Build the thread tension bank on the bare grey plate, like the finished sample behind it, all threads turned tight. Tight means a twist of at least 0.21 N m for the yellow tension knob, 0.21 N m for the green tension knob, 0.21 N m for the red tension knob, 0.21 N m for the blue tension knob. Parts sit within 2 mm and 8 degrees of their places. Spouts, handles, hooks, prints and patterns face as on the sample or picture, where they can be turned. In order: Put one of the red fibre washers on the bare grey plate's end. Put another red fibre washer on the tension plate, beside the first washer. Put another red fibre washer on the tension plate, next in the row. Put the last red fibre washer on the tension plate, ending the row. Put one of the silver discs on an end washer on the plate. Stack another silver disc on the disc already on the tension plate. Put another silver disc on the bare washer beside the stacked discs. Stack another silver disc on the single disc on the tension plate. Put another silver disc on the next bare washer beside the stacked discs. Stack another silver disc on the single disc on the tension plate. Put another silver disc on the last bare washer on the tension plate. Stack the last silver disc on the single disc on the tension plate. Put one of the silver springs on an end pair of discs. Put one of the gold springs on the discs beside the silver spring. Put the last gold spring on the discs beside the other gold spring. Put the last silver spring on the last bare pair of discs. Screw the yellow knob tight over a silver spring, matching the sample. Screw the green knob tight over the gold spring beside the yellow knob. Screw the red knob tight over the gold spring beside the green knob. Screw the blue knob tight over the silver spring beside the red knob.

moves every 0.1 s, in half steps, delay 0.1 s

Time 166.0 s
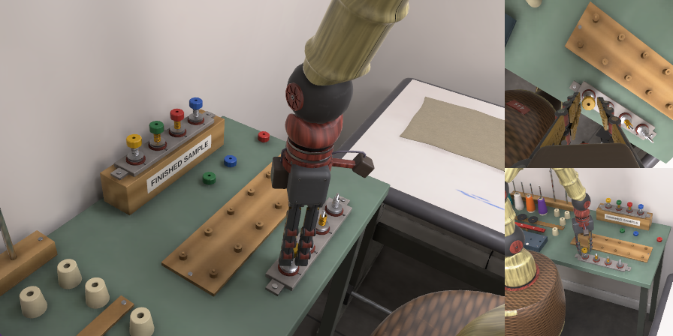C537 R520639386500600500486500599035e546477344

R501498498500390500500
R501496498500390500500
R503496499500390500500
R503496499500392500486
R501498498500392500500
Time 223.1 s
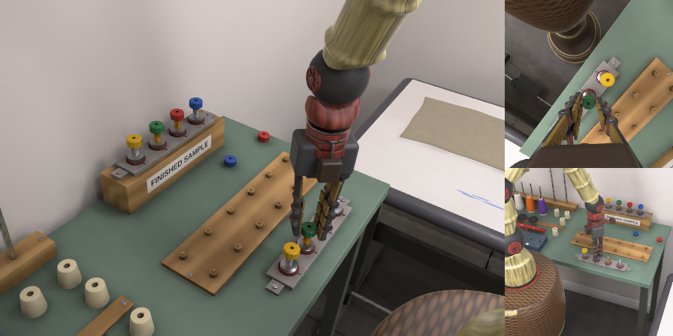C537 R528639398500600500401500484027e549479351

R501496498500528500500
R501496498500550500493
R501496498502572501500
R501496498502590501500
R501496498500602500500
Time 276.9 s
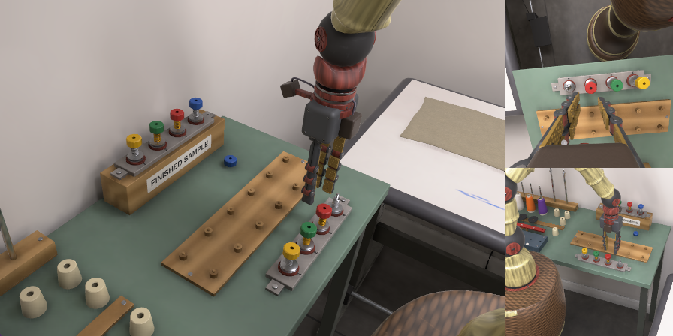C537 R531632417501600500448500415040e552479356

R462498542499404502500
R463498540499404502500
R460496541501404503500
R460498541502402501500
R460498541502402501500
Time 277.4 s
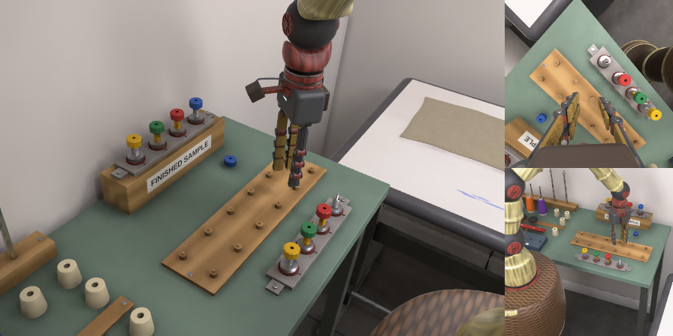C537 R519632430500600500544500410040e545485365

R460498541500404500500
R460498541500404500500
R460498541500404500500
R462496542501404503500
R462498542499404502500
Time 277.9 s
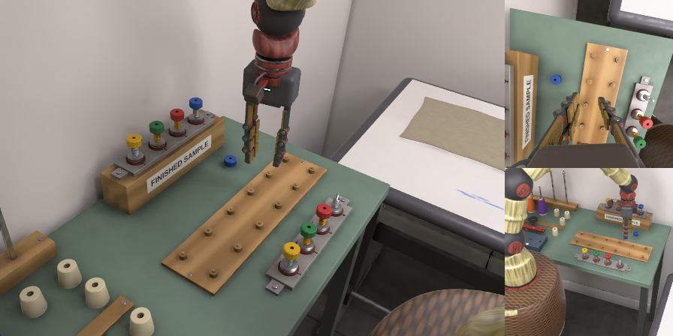C537 R508633441501600500596499472040e540490371

R460500541500404500500
R460502541502404501500
R461506539502404501500
R463514538502404501500
R467518533499412502500
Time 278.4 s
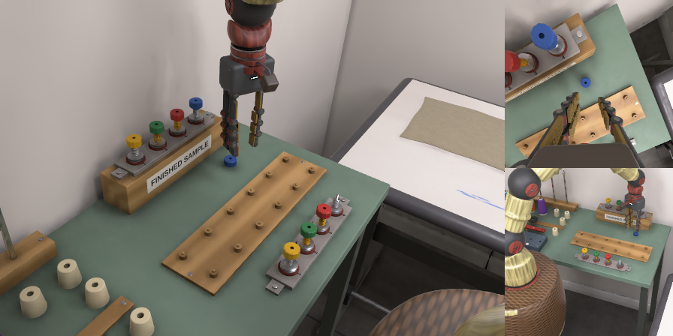C537 R497634453501600500581500559040e534498379

R478518522499444502500
R487512514502478501500
R495506502502494501500
hold
hold
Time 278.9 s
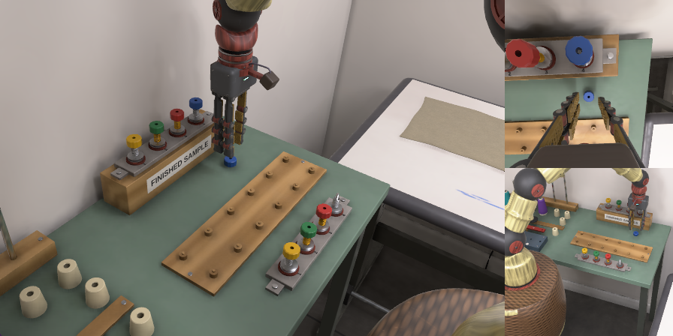C537 R493639458500600499555500584040e530505384

hold
R501508498
R503522499
R503536497
R501538496
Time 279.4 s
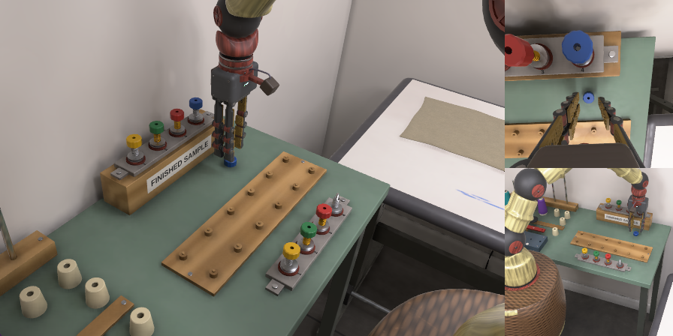C537 R493643458500600500555500583040e530506385

R501528498502500501500
R501514498
R501504496
hold
hold
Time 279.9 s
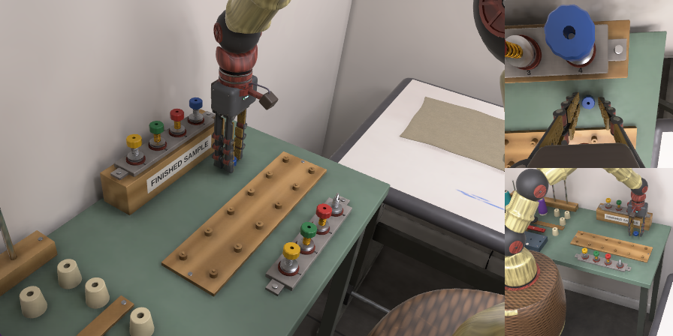C537 R493649458500600500555500583040e529510387

R501496496500500500482
hold
hold
R499496497
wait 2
R501496498500500500492
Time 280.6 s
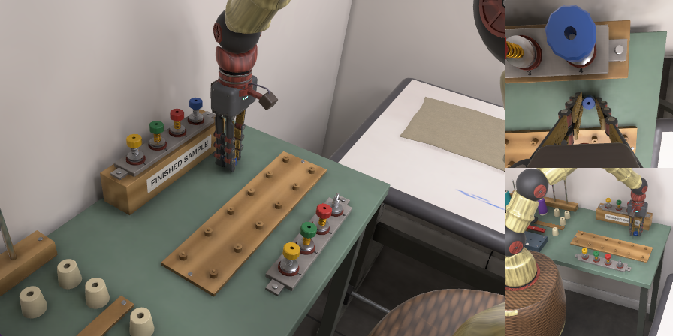C537 R493649458500600500555500583027e529510387

hold
hold
R501496496500500500504
hold
hold
hold
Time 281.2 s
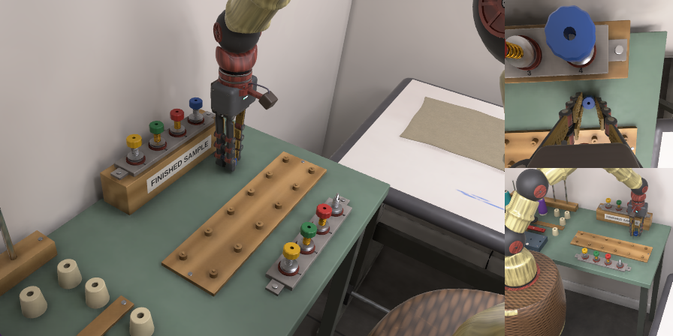C537 R493649458500600500555500583026e529510387

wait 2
R501486498
R501470498
R501448498
R504432495500496500500
R512430489500478500500
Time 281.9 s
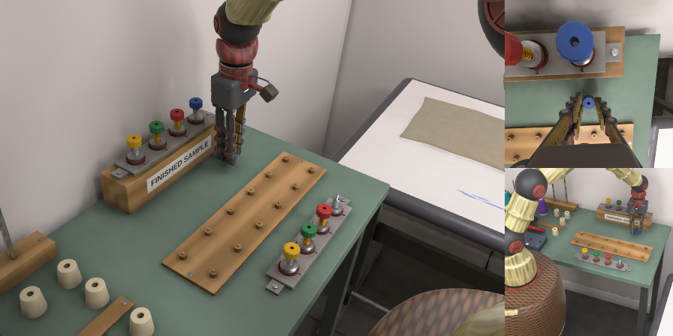C537 R493642458500600500555500584026e531504384

R527440478500454500500
R548460466500434500500
R567478453500420500500
R576490446499412497500
R576494446499408497500
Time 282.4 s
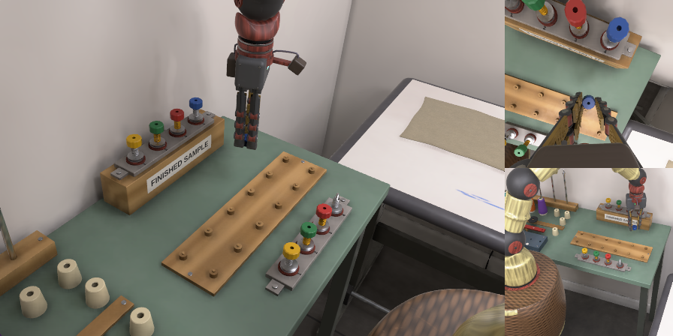C537 R503631451499600501511500599026e537494377

R574496445499408497500
R577498444500408500500
R577496444500408500500
R577496444499408497500
R576498446499408497500
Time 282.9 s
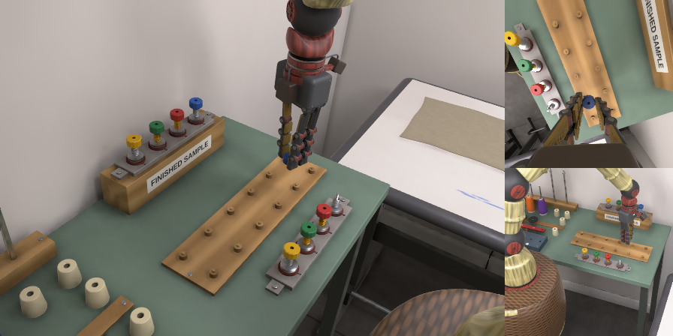C537 R524631437499600501431499572026e548485367

R573500447499414497500
R563504454501434498500
R552510461500458500500
R534510476498480499500
R518510485
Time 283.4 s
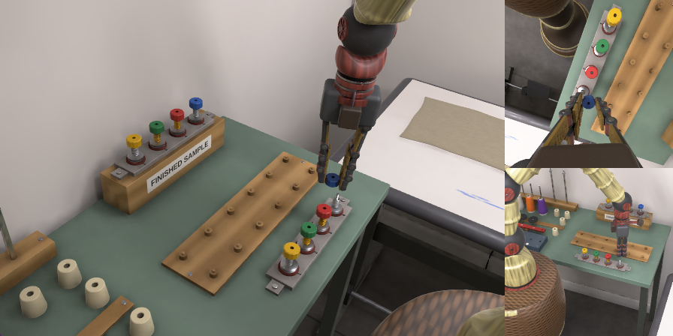C537 R544633424499600500401499512026e558481361

R506506494501498498500
hold
hold
hold
R501498498
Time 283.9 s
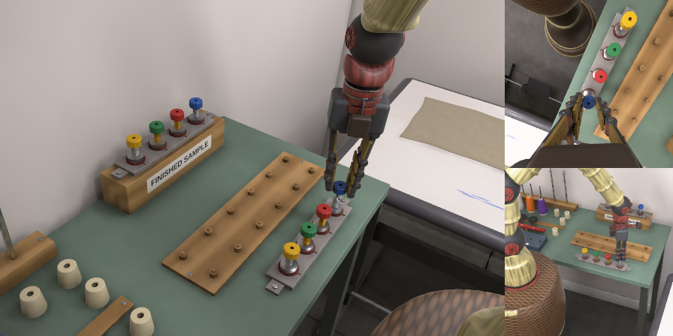C537 R545634423500600500400500510026e558481361

R500502500
R500506500
R501506498
R501504498
R501504498
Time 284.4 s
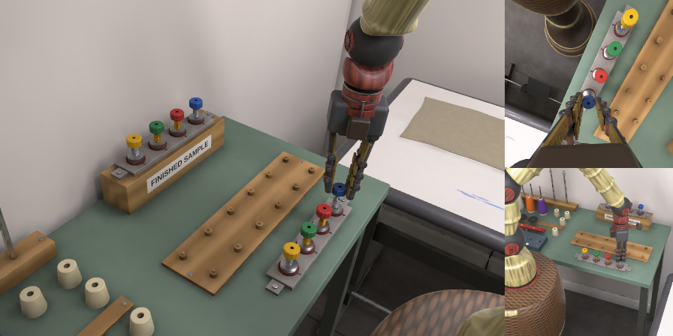C537 R545636423500600500401500510026e557482362

hold
hold
hold
R501502496
R501506496500502500500
R501504496500514500500
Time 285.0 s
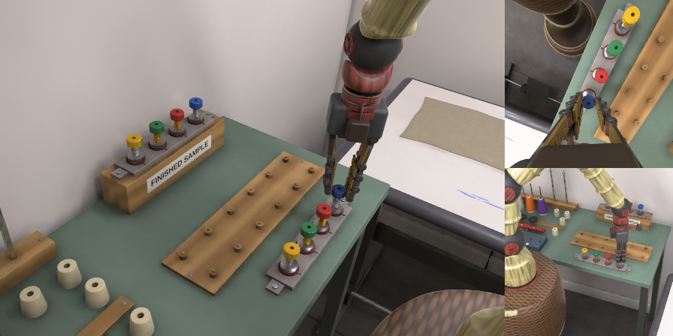C537 R545637423500600500401500510026e557483363

R501502496500530500500
R501502496500550500500
R501502496500570500500
R501502496500590500500
R501502496500604500500
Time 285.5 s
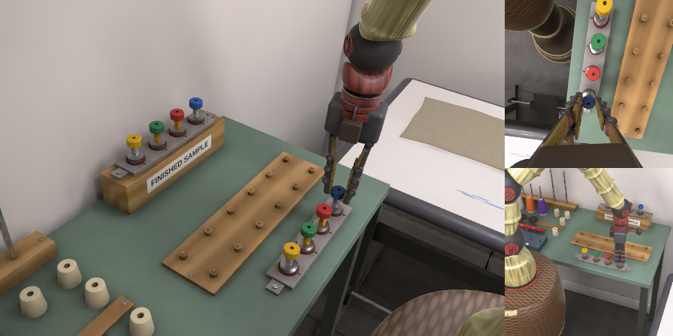C537 R545638423500600500411500545026e557483363

R501502496500608500500
R501502496500610500500
R501502496500610500500
R501502498500610500500
R501502498500610500500
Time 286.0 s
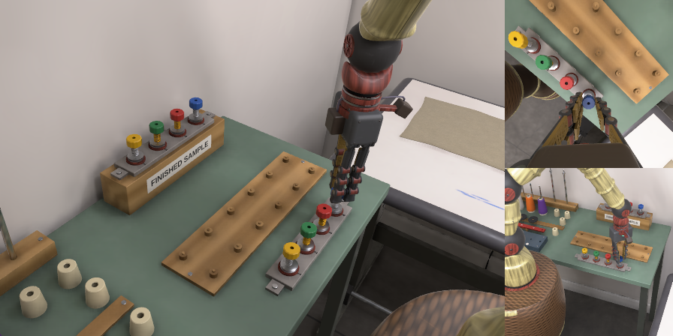C537 R545638423500600500489500599026e557483364

R501502498502610501500
R501502498502608501500
R501502498500608500500
R501502498500610500500
R501502498502610501500
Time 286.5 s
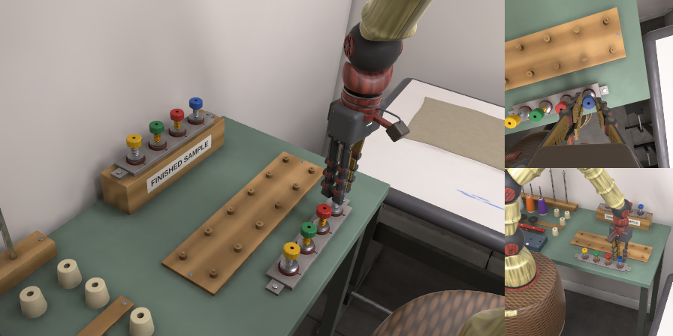C537 R545638423500600500579500561026e557483364

R501502498502610501500
R501502498500610500500
R501502498500610500500
R503502499502610501500
R503502499503608499500
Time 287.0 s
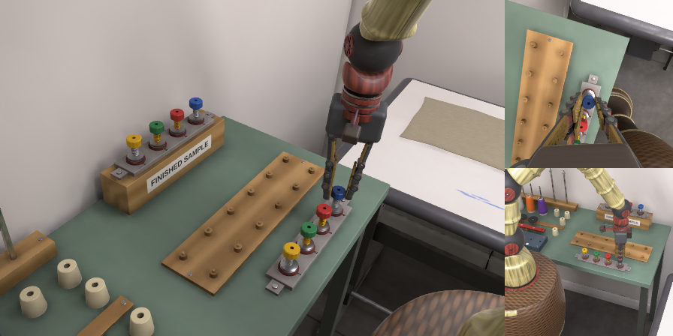C537 R545638423500600500593500464026e557483364

R503502499501608498500
R503502499500610500500
R503502499500610500500
R503502497500610500500
R503502497501610498500
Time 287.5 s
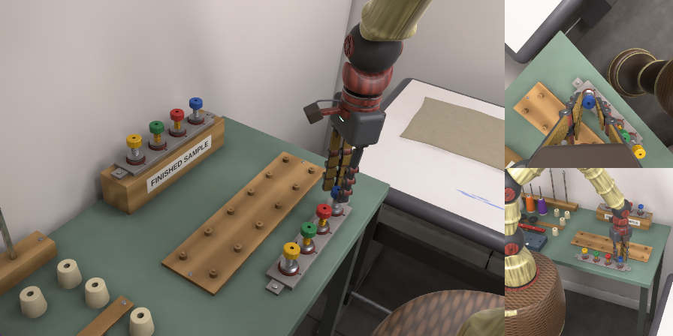C537 R545638423500600500518500402026e557483364

R503502497501610498500
R503502497500608500500
R503502497500608500500
R501502496501602498510
R501502496501566498509
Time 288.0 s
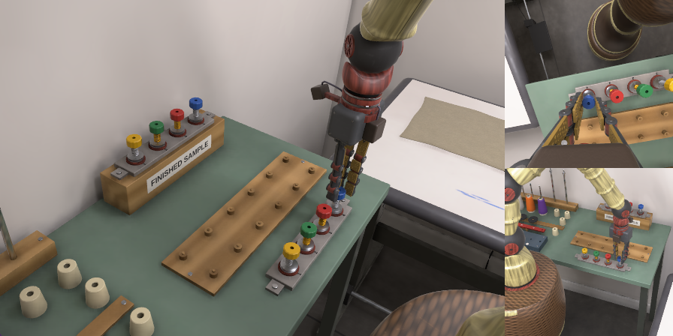C537 R545638423499600500425500434026e557483364

R501500496500528500500
hold
hold
hold
hold
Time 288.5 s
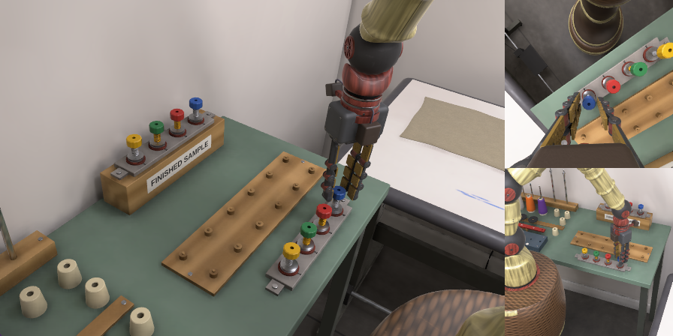C537 R545638423500600500409500459035e557484364

hold
hold
R501498498500454500500
R501498498500408500500
R501496496500392500500
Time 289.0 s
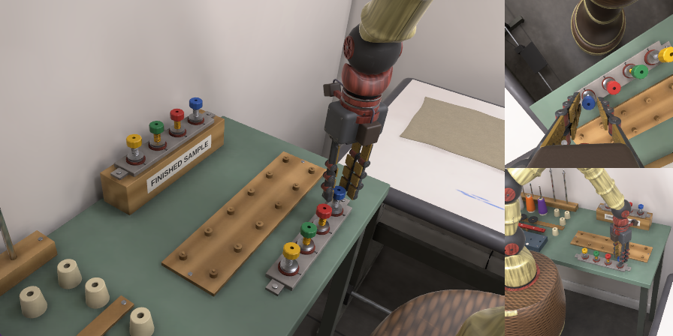C537 R545638423500600500421500439035e557484364

R501496496500392500500
R501496496500390500500
R503498499500390500500
R503498499500392500500
R501496498500392500500
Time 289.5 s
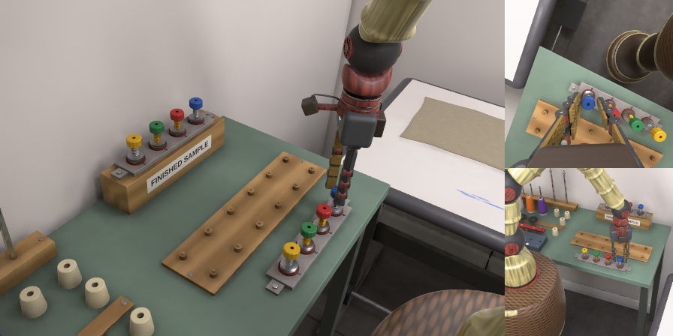C537 R545638423500600500502500400035e557484364

R501496498500390500500
R501496498500390500500
R501496498500392500500
R501496498500392500500
R501498498500390500500
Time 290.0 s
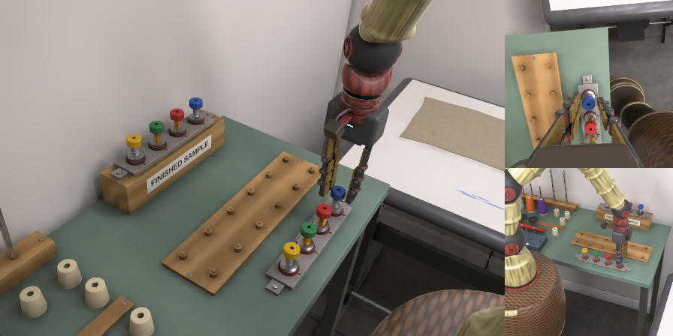C537 R545638423500600500587500450035e557483364

R501498498500390500500
R501496498500390500500
R501496498500390500500
R501496496500392500500
R501498498500392500500
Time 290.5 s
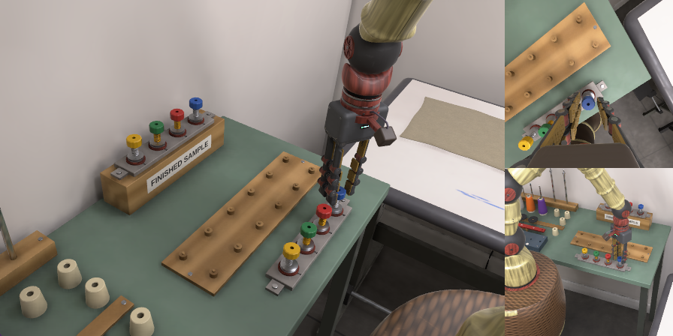C537 R545638424500600500587500550035e557483364

R499498497500390500500
R499496497500390500500
R499496496500392500500
R501496496500392500500
R501496498500390500500
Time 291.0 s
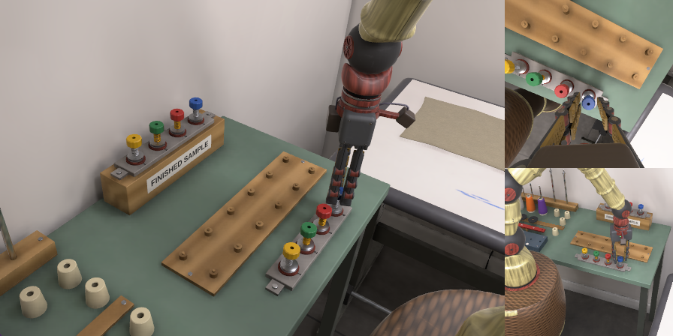C537 R545638423500600500501500600035e557483364

R501496498500390500500
R499498497502392501500
R499498497502392501486
R501496496500390500500
R501496496500398500500
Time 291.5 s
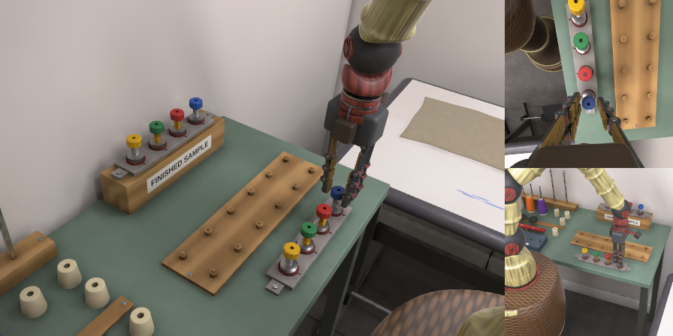C537 R545638423500600500410500543035e557483364

R501496498500436500500
R501496498500476500500
R501496498500506500500
R501498496500528500500
R501498496500552500500
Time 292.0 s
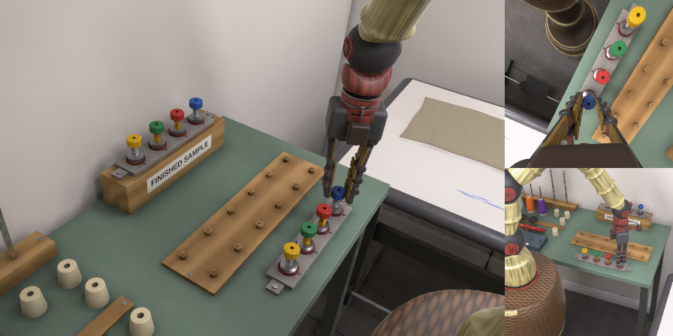C537 R545638423500600500400500508026e557483364

R501498496500572500493
R501498496500590500504
R501498496500604500500
R501498496500608500500
R501498498500608500500
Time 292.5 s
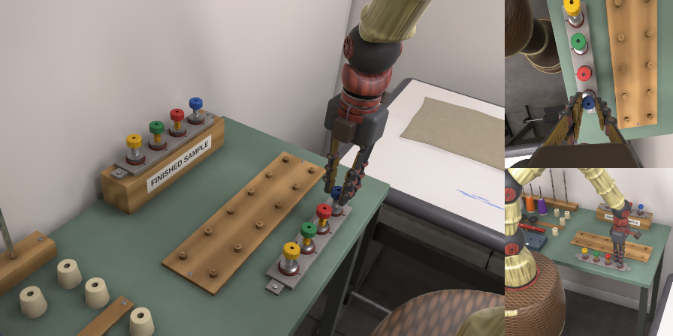C537 R545638423500600500430500572026e557483364

R501498498500610500500
R501498498500610500500
R501498498500610500500
R501498498500610500500
R501498498500608500500
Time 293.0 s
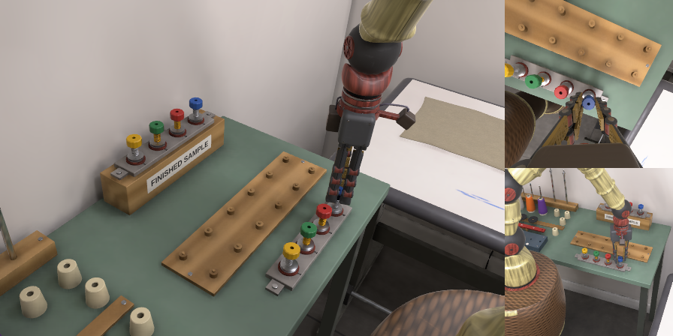C537 R545638423500600500526500596026e557484364

R501498498500608500500
R501498498500610500500
R501498498502610501500
R501498498502610501500
R501498498500610500500
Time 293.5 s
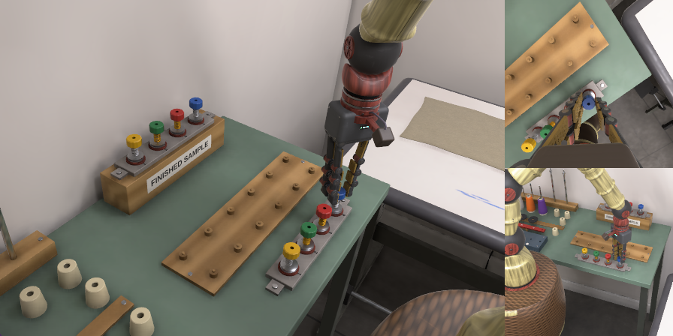C537 R545638423500600500599500516026e557484364

R501498498500610500500
R501498498500610500500
R501498498500608500500
R501498498501608498500
R501498498501610498500
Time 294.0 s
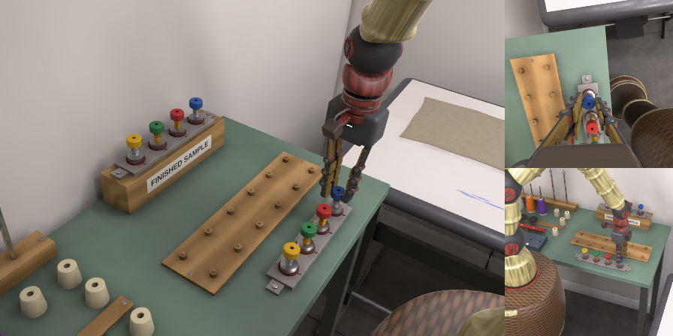C537 R545638423499600500572500430026e557484364

R501498496500610500500
R503498497500610500500
R503498497500610500500
R501498496501608498500
R501498496501608498500
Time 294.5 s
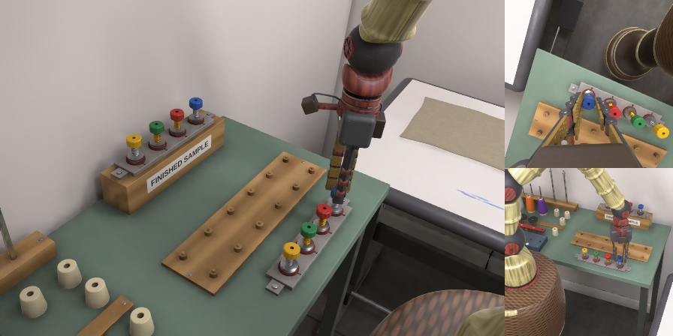C537 R545638423499600500476500403026e557484364

R501498496500610500500
R501498496500602500510
R501498496500566500509
R501496496500526500500
hold
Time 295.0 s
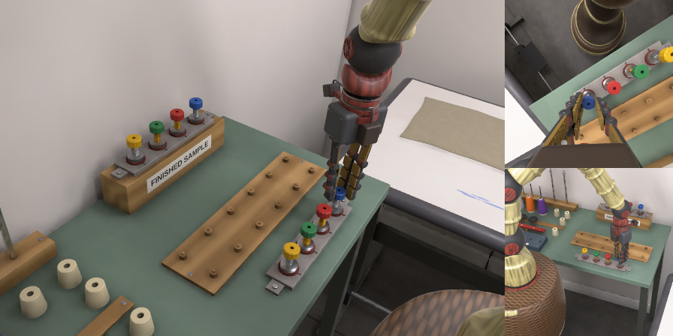C537 R545639423500600500409500458026e557484364

R501496498
hold
hold
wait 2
R501498498500454500500
R501498496500408500500
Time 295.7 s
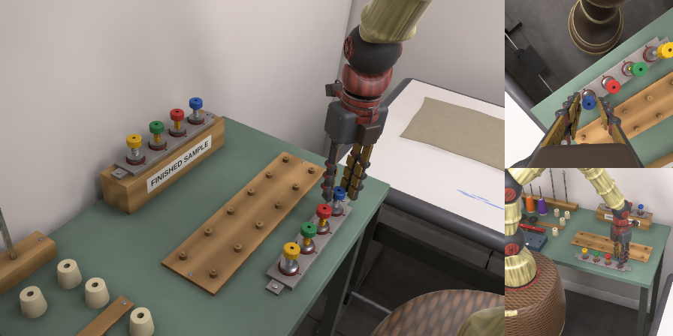C537 R545638423500600500408500460035e557484364

R501496496500392500500
R501496496500392500500
R501496498502392501500
R501496498500390500500
R501496498500390500500
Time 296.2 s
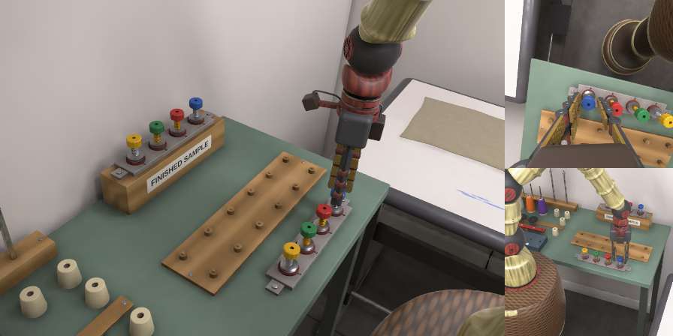C537 R545639423500600500480500402035e557484364

R501498498500390500500
R501498496500392500500
R501496496500392500500
R501496498500390500500
R501496498500390500500
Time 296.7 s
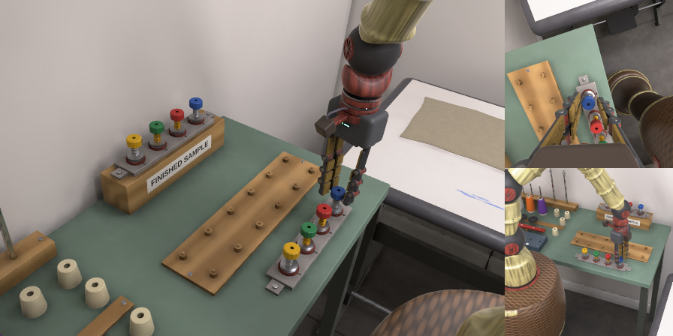C537 R545639423500600500574500433035e557484364

R501496498500390500500
R501496498500392500500
R501496498500392500500
R501498498500390500500
R501498498500390500500
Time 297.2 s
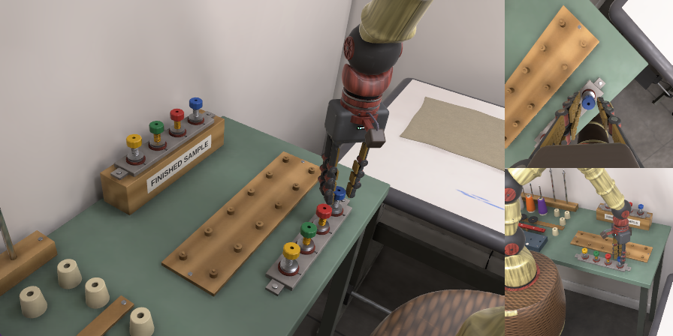C537 R545638423500600500592500540035e557484364

R501496498500392500500
R501496498500392500500
R501496498500390500500
R499498497500390500500
R499498497502390501500
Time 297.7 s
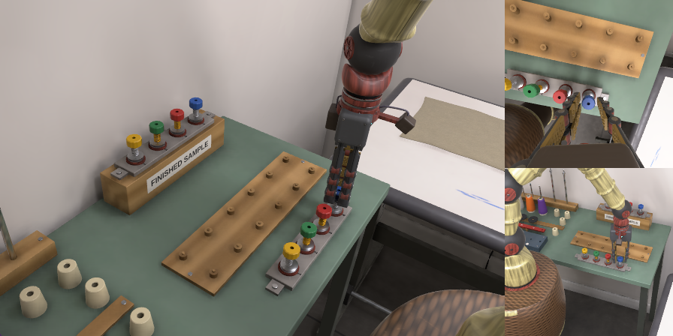C537 R545638423500600500522500597035e557484364

R499496497502390501500
R501496496500392500500
R501496496500392500500
R501496498500390500486
R501496498500390500500
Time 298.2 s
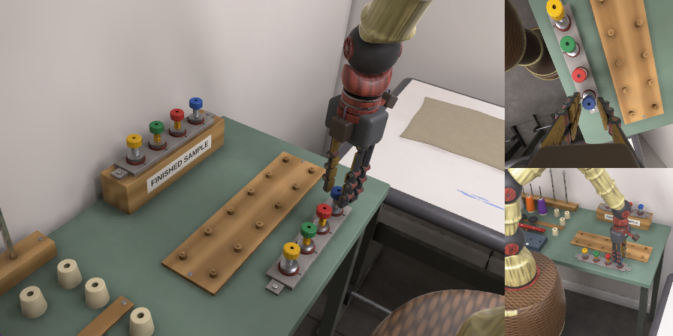C537 R545639423500600500421500561035e557484364

R499498496500398500500
R499498496500436500500
hold
R501496498502508501500
R501496498502528501500
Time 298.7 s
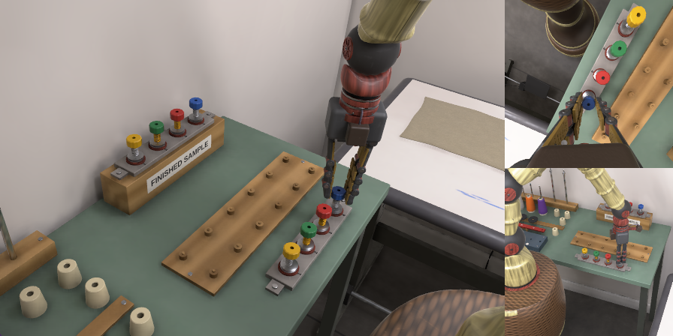C537 R545639423500600500400500506026e557484364

R501496498500550500493
R501496498500572500504
R501496498500590500500
R503496499500602500500
R503496499500608500500
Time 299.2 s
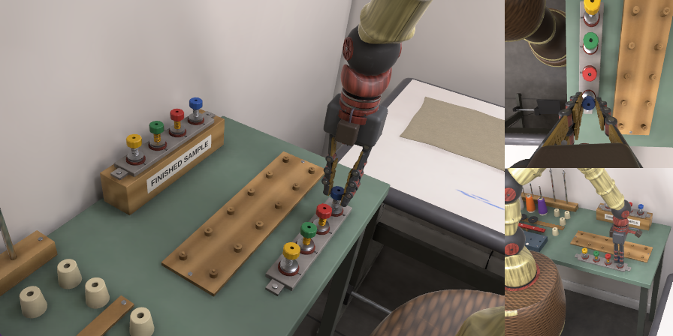C537 R545639423500600500418500557026e557484364

R503496499500610500500
R503496499500610500500
R503496499500608500500
R503496497500608500500
R503496497500610500500
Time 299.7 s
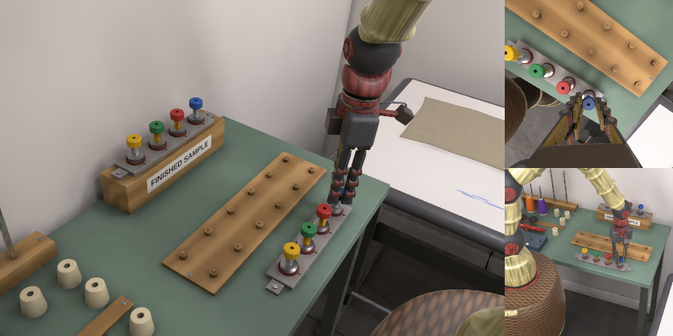C537 R545639423500600500506500600026e557484364

R503496497500610500500
R503496497500610500500
R501496496500610500500
R501496496500608500500
R501496496500608500500
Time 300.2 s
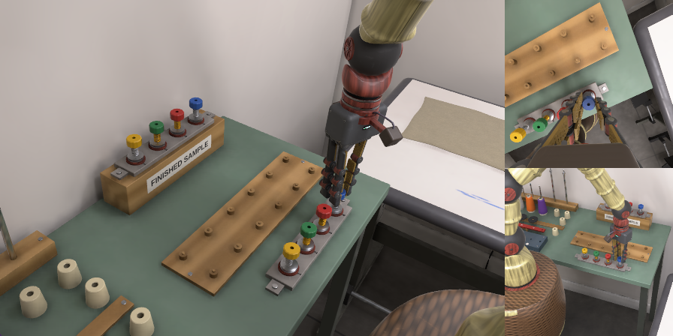C537 R545639423500600500593500536026e557484364

R501496496500610500500
R501496496500610500500
R501496496500610500500
R501496496500610500500
R501496496500608500500
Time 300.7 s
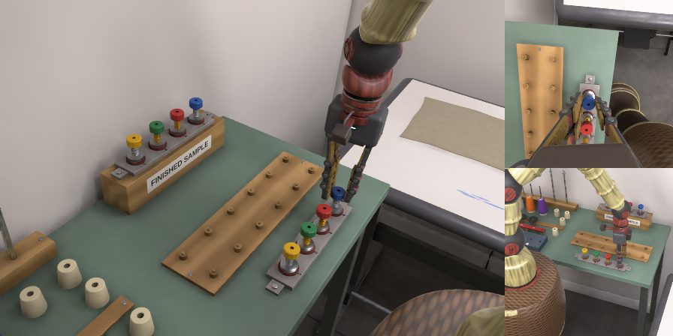C537 R545639423500600500584500446026e557484364

R501496496500608500500
R501496496500610500500
R501496496500610500500
R501496498500610500500
R501496498500610500500
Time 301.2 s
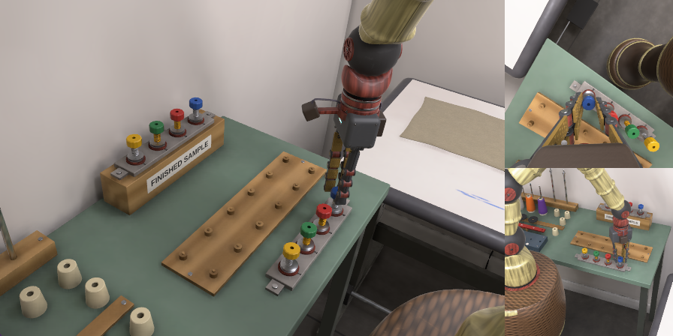C537 R545639423500600500497500400026e557484364

R501496498500610500500
R501496498500610500500
R501496498500602500510
R501496498500564500509
R501496498500526500500
